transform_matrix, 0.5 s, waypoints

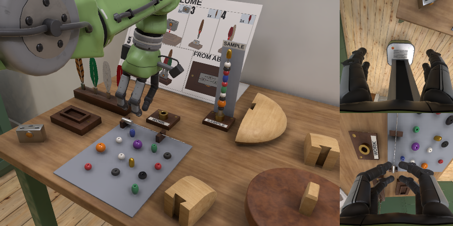R 631 -228 75, -6 18 -98, -99 12 8, 13, tips 18 -17 146, 18 13 145, -18 13 145, -18 -13 145. L 382 76 127, 0 0 -100, 0 -100 0, 126, tips 18 74 147, 18 -74 147, -18 -74 147, -18 74 147. Base. Camera 121 -459 405, 82 23 -53, 29 -96 3
right matrix: -0.134 -0.989 -0.056 0.631 -0.975 0.122 0.185 -0.228 -0.176 0.080 -0.981 0.075; gripper: 0.013; thumb: 0.018 -0.017 0.146; index: 0.018 0.013 0.145; middle: -0.018 0.013 0.145; ring: -0.018 -0.013 0.145
left matrix: 1.000 0.000 -0.002 0.382 0.000 -1.000 0.001 0.076 -0.002 -0.001 -1.000 0.127; gripper: 0.126; thumb: 0.018 0.074 0.147; index: 0.018 -0.074 0.147; middle: -0.018 -0.074 0.147; ring: -0.018 0.074 0.147
base: 0.000 0.000 0.000

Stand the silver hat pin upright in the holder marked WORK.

right matrix: -0.108 -0.993 -0.046 0.636 -0.977 0.098 0.188 -0.228 -0.182 0.065 -0.981 0.071; gripper: 0.017; thumb: 0.018 -0.017 0.147; index: 0.018 0.017 0.147; middle: -0.018 0.017 0.147; ring: -0.018 -0.017 0.147
left matrix: 1.000 0.000 -0.003 0.381 0.000 -1.000 0.001 0.076 -0.003 -0.001 -1.000 0.127
